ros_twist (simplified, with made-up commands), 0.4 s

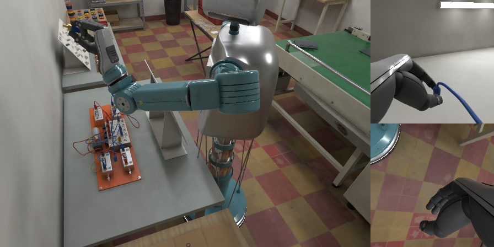R -22 -415 569, -68 -22 -70, 73 -11 -67, 25, tips 15 27 124, 21 67 125, 4 67 126. L 429 408 1552, 95 -21 25, 28 12 -95, 3, tips 12 -33 125, 17 -57 125, 7 -45 64. Base. Camera 40 970 1795, 13 -73 -67, -98 -19 2

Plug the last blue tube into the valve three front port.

right_twist: {linear: {x: 0.000, y: 0.000, z: 0.000}, angular: {x: 0.00, y: 0.00, z: 0.00}}
right_gripper: {position: 0.025}
right_thumb: {thumb_x: 0.000, thumb_y: 0.000, thumb_z: 0.000}
right_index: {index_x: 0.000, index_y: 0.000, index_z: 0.000}
right_middle: {middle_x: 0.000, middle_y: 0.000, middle_z: 0.000}
left_twist: {linear: {x: 0.000, y: 0.000, z: 0.000}, angular: {x: 0.00, y: 0.00, z: 0.00}}
left_gripper: {position: 0.000}
left_thumb: {thumb_x: 0.000, thumb_y: 0.000, thumb_z: 0.000}
left_index: {index_x: 0.000, index_y: 0.000, index_z: 0.000}
left_middle: {middle_x: 0.000, middle_y: 0.000, middle_z: 0.000}
cmd_vel: {linear: {x: 0.012, y: -0.016}, angular: {z: -0.054}}
